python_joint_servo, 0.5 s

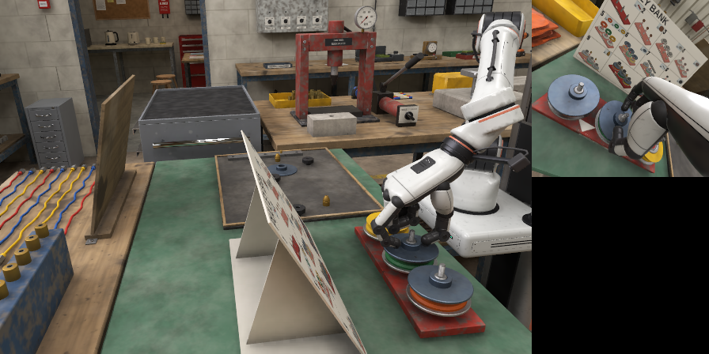R joints -55 12 100 -56 63 60, 484 432 62, 0 0 -100, 100 -4 0, 24, tips 23 35 154, 24 99 155, 9 64 89, -14 60 79, -31 59 72. Torso joints 347. Base. Camera 854 1090 501, -12 -92 -37, -99 14 -3
arm.servo_j([-0.963, 0.202, 1.741, -0.979, 1.099, 1.043])
arm.gripper.move(0.024)
arm.move_thumb(0.023, 0.035, 0.154)
arm.move_index(0.024, 0.099, 0.155)
arm.move_middle(0.009, 0.064, 0.089)
arm.move_ring(-0.014, 0.060, 0.079)
arm.move_little(-0.031, 0.059, 0.072)
torso.move(0.347)
base.move(0.000, 0.000, 0.000)

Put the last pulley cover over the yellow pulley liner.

arm.servo_j([-0.941, 0.145, 1.687, -0.958, 1.191, 0.911])
arm.gripper.move(0.026)
arm.move_thumb(0.023, 0.033, 0.154)
arm.move_index(0.023, 0.099, 0.156)
arm.move_middle(0.009, 0.061, 0.099)
arm.move_ring(-0.014, 0.057, 0.086)
arm.move_little(-0.031, 0.056, 0.078)
